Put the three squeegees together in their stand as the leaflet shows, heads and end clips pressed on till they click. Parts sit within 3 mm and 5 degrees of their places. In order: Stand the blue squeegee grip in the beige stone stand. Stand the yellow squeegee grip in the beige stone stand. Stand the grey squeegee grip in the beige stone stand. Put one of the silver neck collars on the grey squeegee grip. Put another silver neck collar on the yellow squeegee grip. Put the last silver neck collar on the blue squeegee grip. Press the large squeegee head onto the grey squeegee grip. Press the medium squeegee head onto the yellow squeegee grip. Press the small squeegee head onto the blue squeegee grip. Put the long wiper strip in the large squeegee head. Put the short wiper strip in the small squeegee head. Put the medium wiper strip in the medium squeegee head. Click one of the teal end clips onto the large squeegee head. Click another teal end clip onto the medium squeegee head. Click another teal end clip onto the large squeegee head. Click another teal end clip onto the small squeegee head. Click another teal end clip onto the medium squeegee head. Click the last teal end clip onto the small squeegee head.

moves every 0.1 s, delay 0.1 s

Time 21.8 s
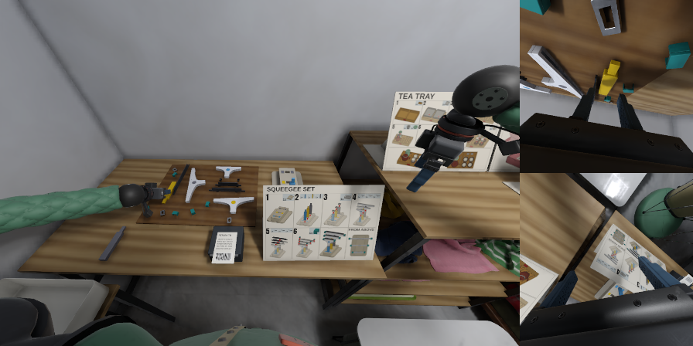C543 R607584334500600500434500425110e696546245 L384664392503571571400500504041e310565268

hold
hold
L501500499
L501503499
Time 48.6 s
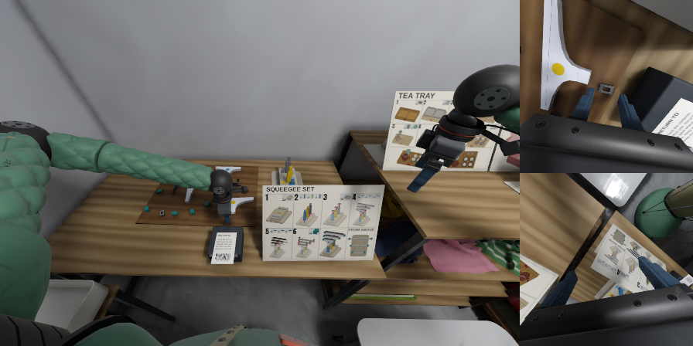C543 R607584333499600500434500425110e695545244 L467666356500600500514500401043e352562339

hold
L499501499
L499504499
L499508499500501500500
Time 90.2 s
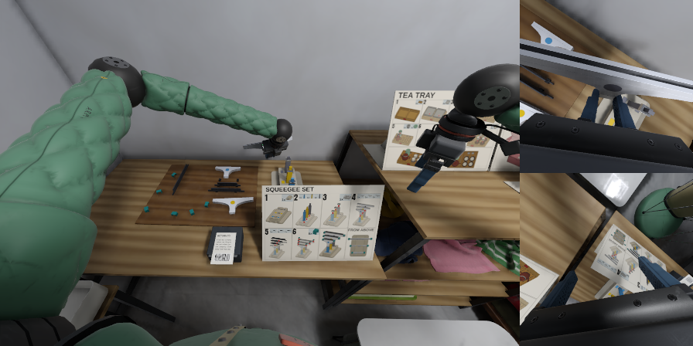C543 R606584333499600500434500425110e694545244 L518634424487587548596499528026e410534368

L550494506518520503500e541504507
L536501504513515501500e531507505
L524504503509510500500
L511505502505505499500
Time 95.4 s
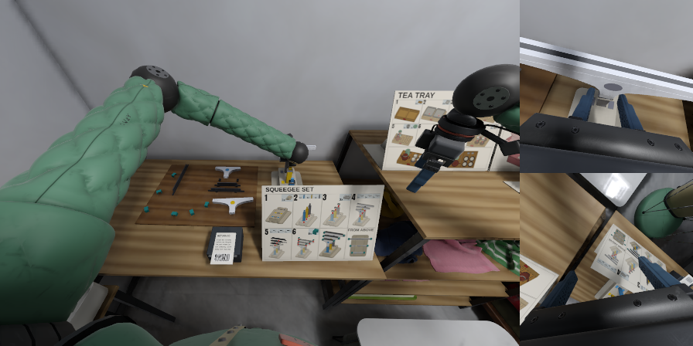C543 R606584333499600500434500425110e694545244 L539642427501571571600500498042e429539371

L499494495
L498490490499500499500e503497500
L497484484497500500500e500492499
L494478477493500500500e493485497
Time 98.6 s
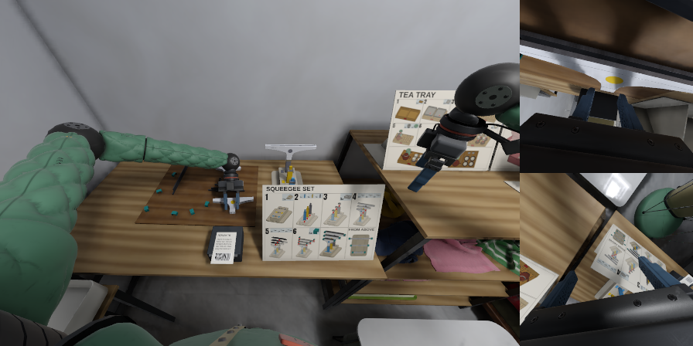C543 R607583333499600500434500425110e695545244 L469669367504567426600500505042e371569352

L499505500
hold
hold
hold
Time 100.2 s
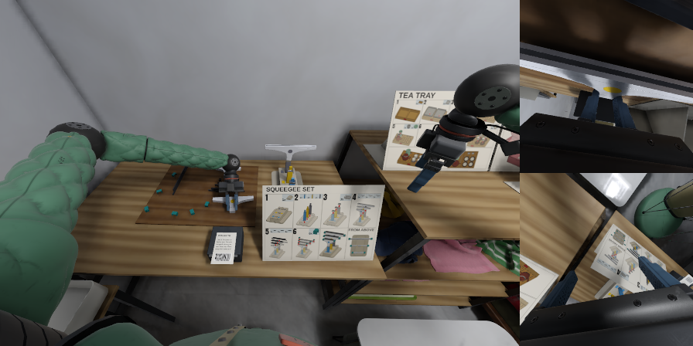C543 R607584333499600500434500425110e695545244 L470669367504569427600500505026e371569353

L522468513519501501500
L532466518524501501500e516467511
L541466524529502501500e523462514
L546468527533502501500e531462516
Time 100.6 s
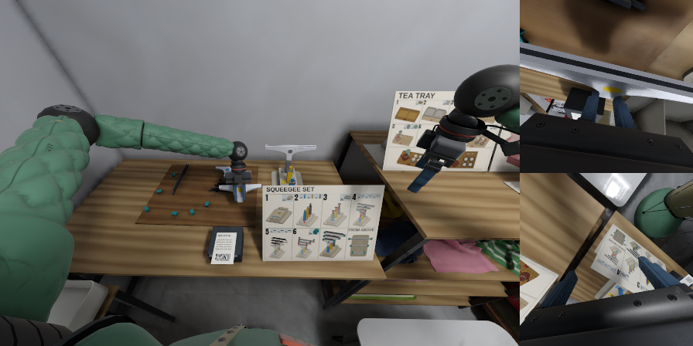C543 R607584333499600500434500425110e695546244 L481656374502587451600500504026e373558354

L549471528533501501500e537466517
L552470530534501501500e544467518
L552473530533501500500e547470517
L553474531534502500500e552471516
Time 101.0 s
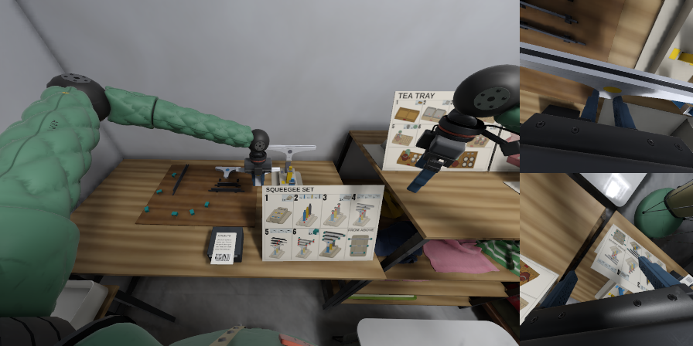C543 R606584333499600500434500425110e695545244 L502644386500600497600500502026e386542361

L554474531534502500500e559477516
L553477530533501500500e558483514
L549482528531501499500e557491512
L542490523527501499500
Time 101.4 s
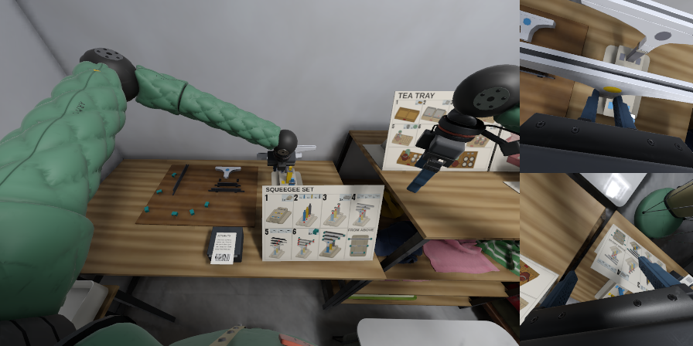C543 R606584333499600500434500425110e694545244 L526634400500590544600500500026e409530367

L531497518521501500500
L521503512515501500500
L509505506508500500500
L501505501503500500500
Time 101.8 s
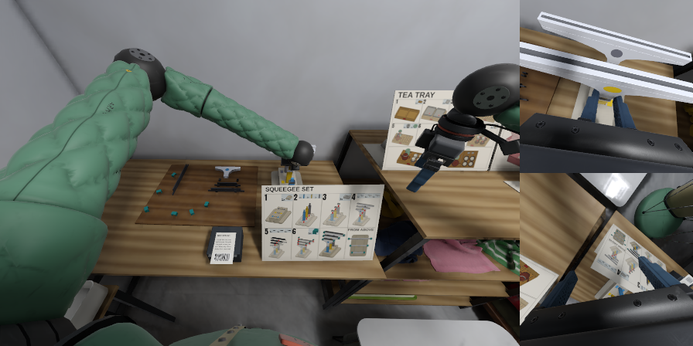C543 R606584333499600500434500425110e694545245 L537633406501576565600500498026e425530370

hold
hold
hold
hold
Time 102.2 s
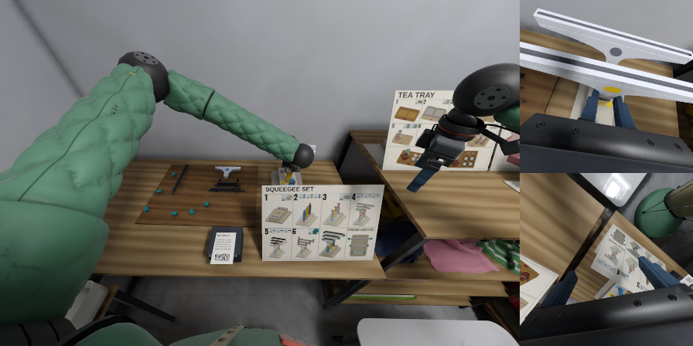C543 R606584333499600500434500425110e694545245 L538635407502574567600500498026e426532370

hold
L499501499e507502501
L499502499
L499502499
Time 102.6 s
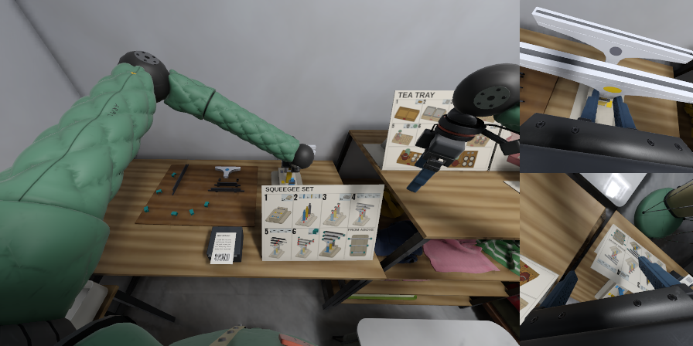C543 R606584333499600500434500425110e694545244 L538635407501574567600500498026e427532370

L498502499
L498503499
L499504499
L499504499
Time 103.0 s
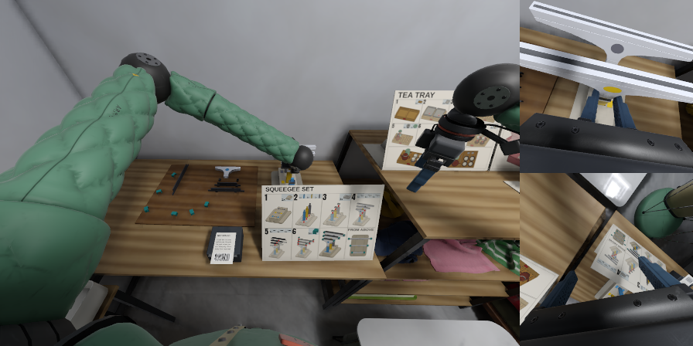C543 R606584333499600500434500425110e694545244 L538637407501574567600500498026e427533370

L499504498
L499505498
L499506499
L499507499
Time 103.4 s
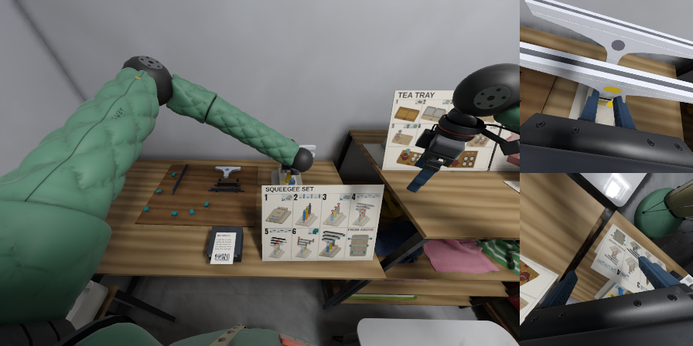C543 R606584333499600500434500425110e694545245 L538639407501574567600500498026e428534371

L499507499
L499507499
L498508499
L498510499e507509502
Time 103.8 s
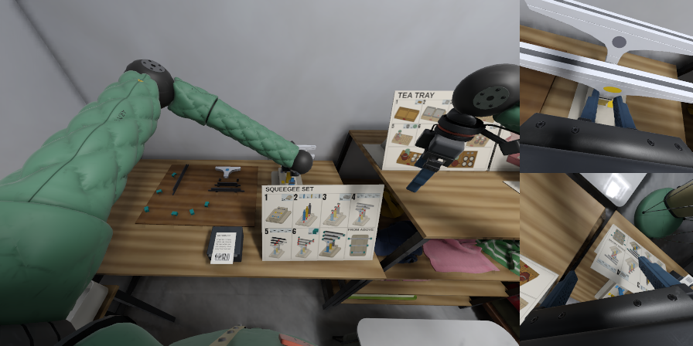C543 R606584333499600500434500425110e694545245 L538641407502573568600500498026e428536371

L498512499e506509502
Le506506501
L498505499
L499503500
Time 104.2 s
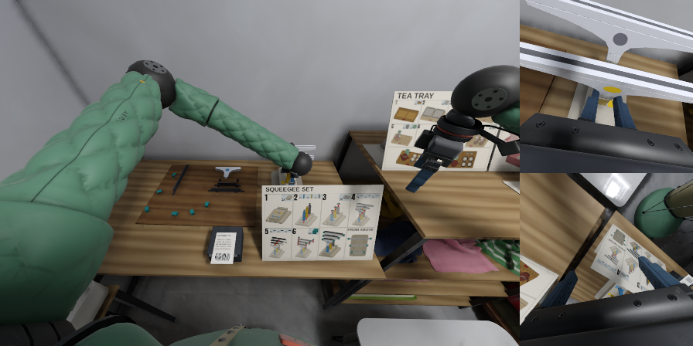C543 R606584333499600500434500425110e694545246 L538642407502573568600500498026e429536372

L498500500
hold
hold
L499500498
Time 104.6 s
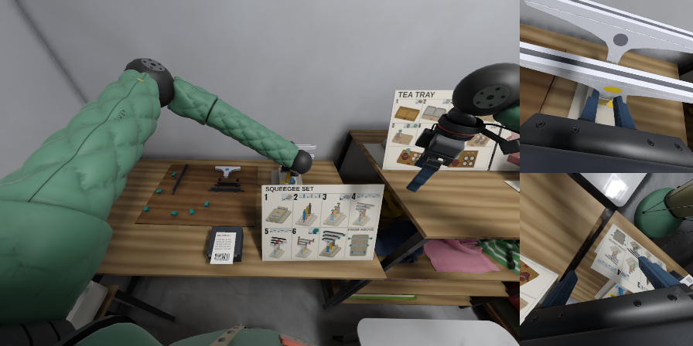C543 R606584333499600500434500425110e694545245 L538641407502574567600500498026e428535371

hold
hold
L499498499500500500500
hold
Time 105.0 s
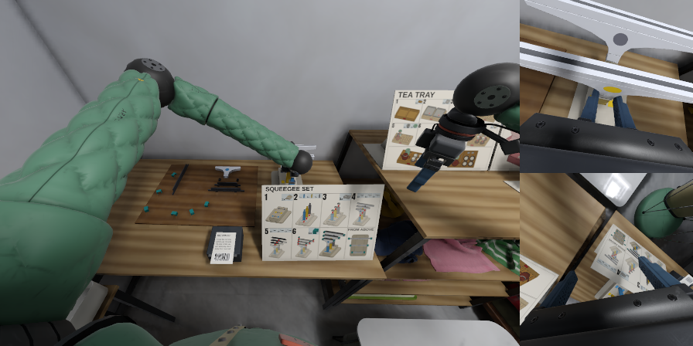C543 R606584333499600500434500425110e694545245 L538641407501574567600500498026e428535371

hold
hold
hold
L499499499500500500516
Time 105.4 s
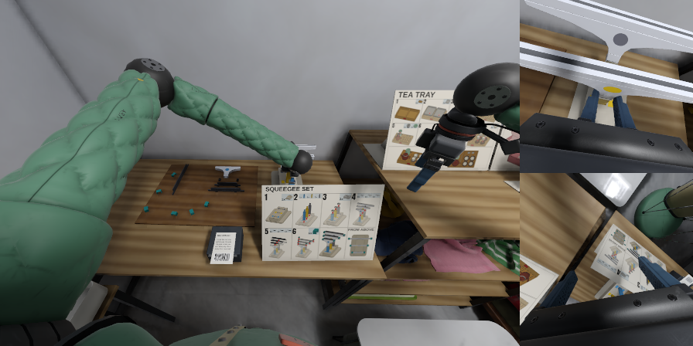C543 R606584333499600500434500425110e694545245 L538641407502574567600500498026e428535371

hold
hold
L499498499
L499497498
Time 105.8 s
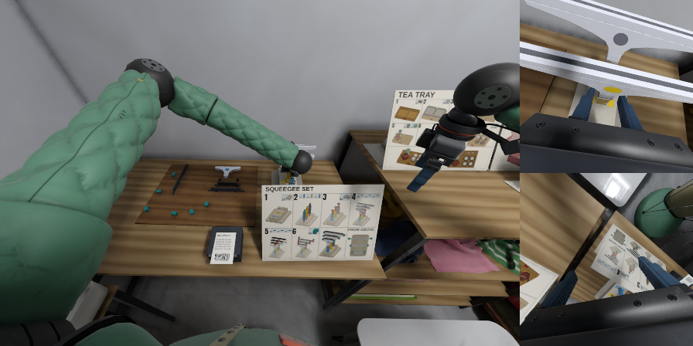C543 R606584333499600500434500425110e694545245 L538641407501574567600500498042e428536371

L499496496
L499493493499500500500
L499488490
L498481488497500500500e500489498
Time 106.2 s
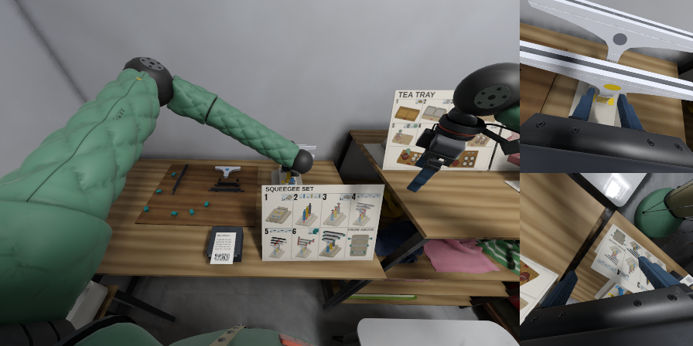C543 R606584333499600500434500425110e694545244 L538639405501575566600500498042e428535371

L496474488495500500500
L492467490492500500500
L484462492489500500500e477481493
L473462495487500500500e468479490
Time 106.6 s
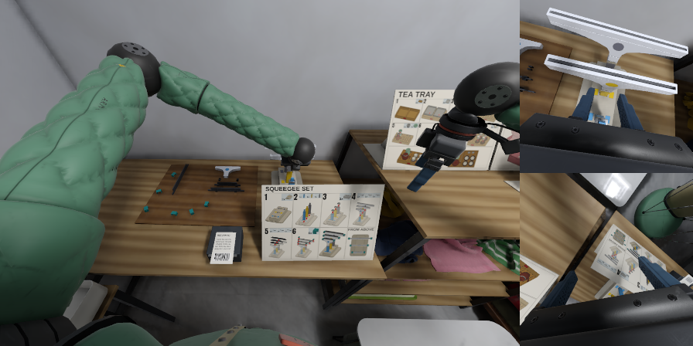C543 R606583333499600500434500425110e694545245 L536628401501580559600500498042e423527369

L461467497485500500500e459485488
L450475501483500500500e449491485
L443487505483500500500e448502485
L440501508483500501500e449512486
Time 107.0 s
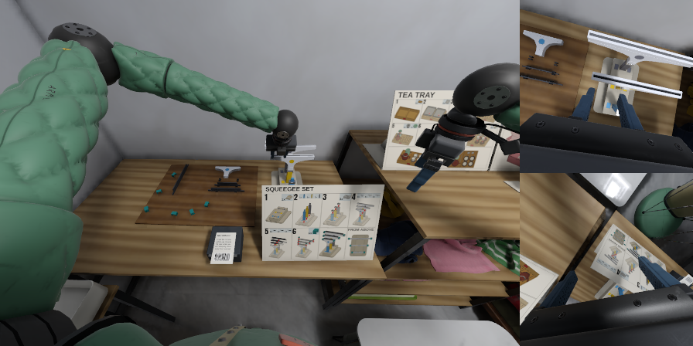C543 R606584333499600500434500425110e694545245 L519616401501592540600500498042e404519363

L440513512483500501500e456520488
L443524515483499500500e464526491
L446531517483499500500e472530494
L448535520483500501500e480532497
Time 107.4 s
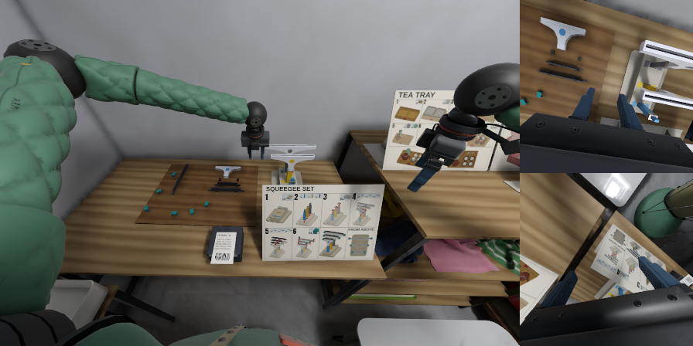C543 R606583333499600500434500425110e695545244 L497621405501598519600500498042e383525357

L450538521484500501500e488533500
L453539521485500500500e492533501
L453541521484500500500e498536504
L455541522485500500500e505536507
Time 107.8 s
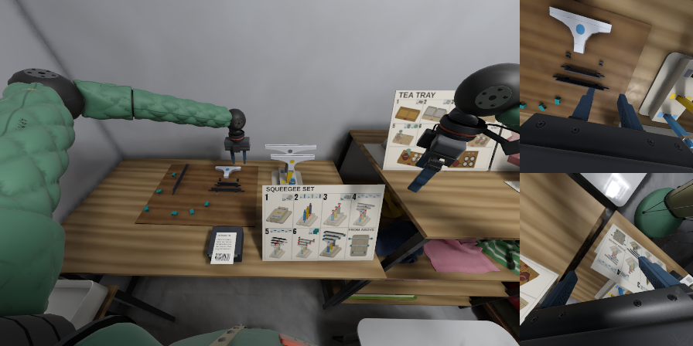C543 R607584333499600500434500425110e695545244 L474640415500600492600499498042e375538354

L457541522485500501500e510535508
L465538518487501501500e515535510
L474534514490501501500e518529511
L482527510494500500500
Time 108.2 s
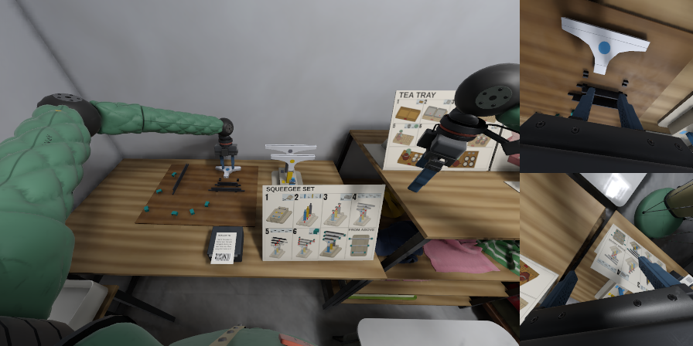C543 R607584333499600500434500425110e695546243 L458658424500595470600500497042e376552356

L490517505497500500500
L495508501
hold
hold
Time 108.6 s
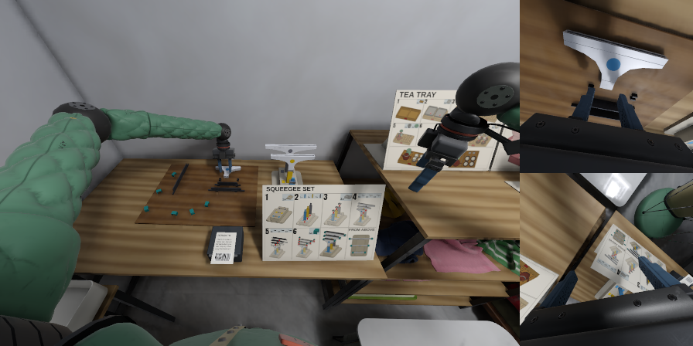C543 R607583332499600500434500425110e695545243 L454664426500594466600499497042e379557358

hold
hold
L499501499
L499504499
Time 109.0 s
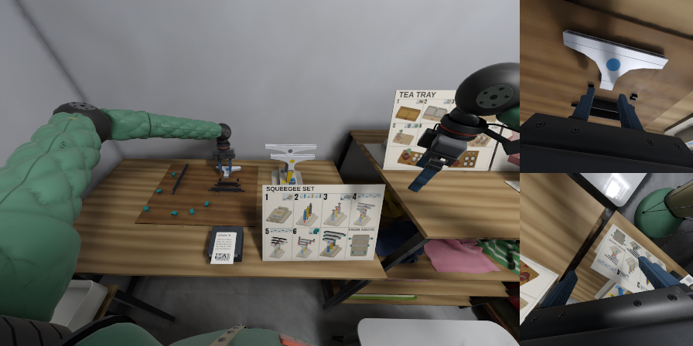C543 R607583333499600500434500425110e695545244 L454664427499594466600500497042e379558358

L498507499
L498510499
L499512499
L499512499
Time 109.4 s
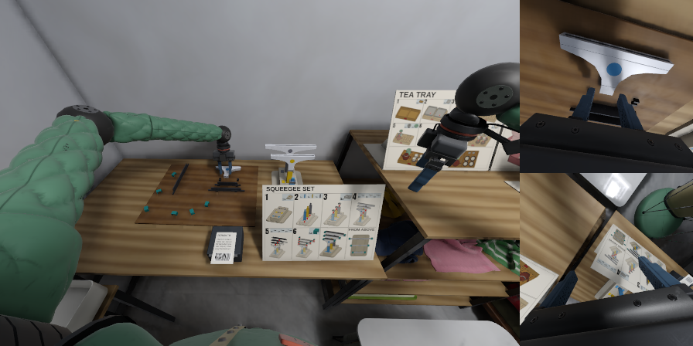C543 R607583333499600500434500425110e695545244 L454669427499594466600500497042e380560358

L499508500500500500500
L499505500
hold
hold
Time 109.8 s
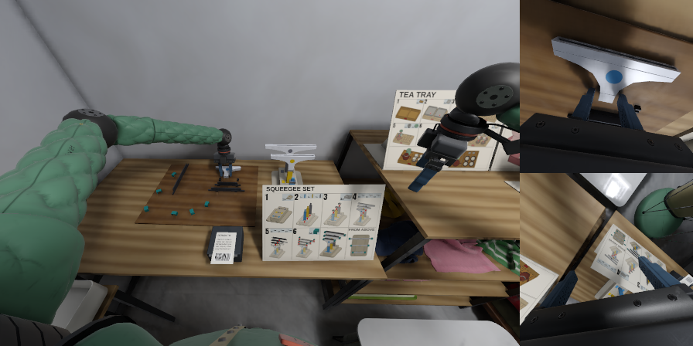C543 R607583333499600500434500425110e695545244 L454672427499594466600500497042e381562358

hold
R492498503499504499460 L499499499500500500460
R484498508498508498460
R472497517497515497460 L499496499
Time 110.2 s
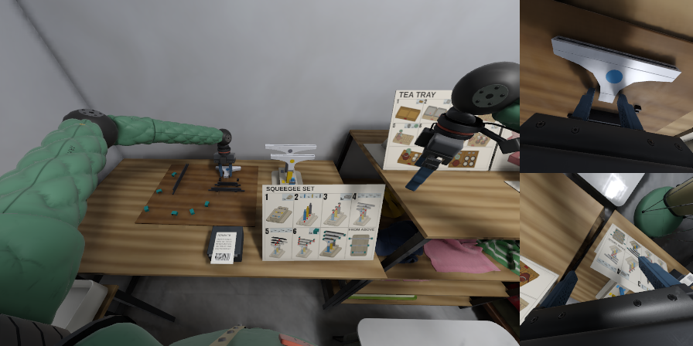C543 R605583334500600499431500428106e695545246 L454672427499594466600500497040e381563359

R462496523496521497460 L500490499502500500500e504494502
R452496529494527496466e474479576 L501480499507500500500
R446496532492530496500e465476582 L503470498514500500500
R442495532492532497500 L506461497523500499500
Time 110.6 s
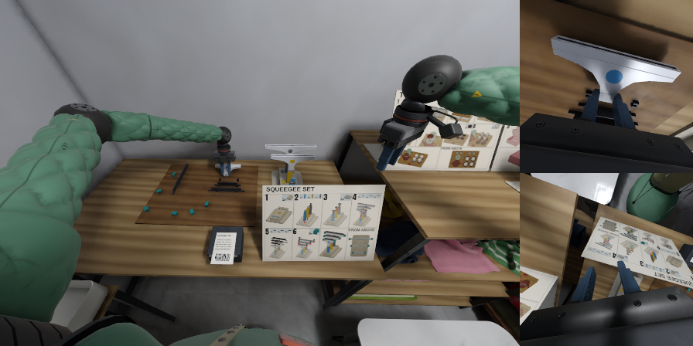C543 R588583345504599490411499455040e688538269 L454667426499596473600500497025e379559357

R441494532492532497500 L509454495530500499500
R443495531492532498500 L512450493535500499500
R444496532492531500500e458491557 L515451491537500499500
R446497532493530501500e459493550 L517451490537500499500
